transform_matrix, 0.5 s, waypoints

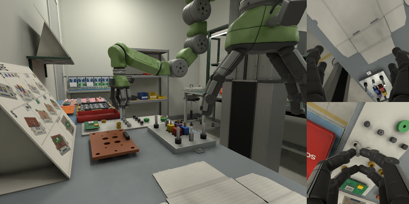R 498 -210 81, 0 0 -100, -49 87 0, 5, tips 19 -10 146, 18 11 146, -18 7 144, -18 -5 144. L 404 398 174, 0 0 -100, 83 -56 0, 126, tips 18 74 147, 18 -74 147, -18 -74 147, -18 74 147. Base. Camera 661 585 228, -38 -91 -16, -92 39 -1
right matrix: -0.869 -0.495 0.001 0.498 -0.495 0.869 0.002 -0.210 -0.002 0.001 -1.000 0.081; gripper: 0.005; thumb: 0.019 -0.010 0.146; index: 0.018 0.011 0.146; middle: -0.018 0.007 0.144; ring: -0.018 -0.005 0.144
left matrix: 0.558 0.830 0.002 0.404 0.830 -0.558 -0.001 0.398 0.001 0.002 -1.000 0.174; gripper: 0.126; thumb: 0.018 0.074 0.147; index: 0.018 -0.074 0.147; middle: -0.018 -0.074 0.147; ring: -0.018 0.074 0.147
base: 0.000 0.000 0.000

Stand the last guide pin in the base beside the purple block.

right matrix: -0.756 -0.655 -0.001 0.435 -0.655 0.756 0.001 -0.134 0.000 0.001 -1.000 0.102; gripper: 0.000; thumb: 0.019 0.004 0.139; index: 0.018 -0.009 0.136; middle: -0.018 -0.007 0.137; ring: -0.018 0.009 0.137
left matrix: 0.558 0.830 0.002 0.404 0.830 -0.558 -0.001 0.398 0.000 0.003 -1.000 0.174
